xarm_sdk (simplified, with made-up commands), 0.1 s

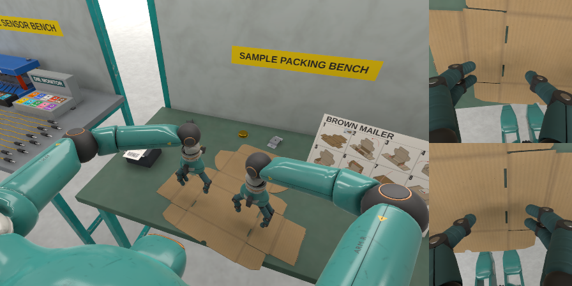R 461 -134 62, -1 0 -100, -20 -98 1, 75, tips 0 -47 145, 12 46 146, -12 46 146. L 502 87 80, 0 0 -100, -18 -98 0, 76, tips 0 47 146, 12 -45 147, -12 -45 147. Base. Camera 14 -173 752, 71 26 -65, 34 -94 -1
right.set_servo_cartesian([460.7, -133.7, 62.1, 179.7, 0.4, -11.4])
right.set_gripper_position(508)
right.move_thumb(0.0, -46.9, 145.5)
right.move_index(11.5, 45.6, 146.5)
right.move_middle(-11.5, 45.6, 146.5)
left.set_servo_cartesian([502.3, 87.4, 80.2, 179.8, -0.1, -10.1])
left.set_gripper_position(510)
left.move_thumb(0.0, 47.5, 146.2)
left.move_index(11.5, -45.3, 147.0)
left.move_middle(-11.5, -45.3, 147.0)
base.move(0.0, 0.0, 0.0)

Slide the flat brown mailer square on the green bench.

right.set_servo_cartesian([460.7, -133.7, 54.1, 179.7, 0.4, -11.4])
right.set_gripper_position(509)
right.move_thumb(0.0, -46.6, 145.0)
right.move_index(11.5, 46.0, 146.5)
right.move_middle(-11.5, 46.0, 146.5)
left.set_servo_cartesian([501.3, 67.6, 54.2, 179.8, -0.1, -11.1])
left.set_gripper_position(515)
left.move_thumb(0.0, 47.2, 146.2)
left.move_index(11.5, -45.7, 147.0)
left.move_middle(-11.5, -45.7, 147.0)
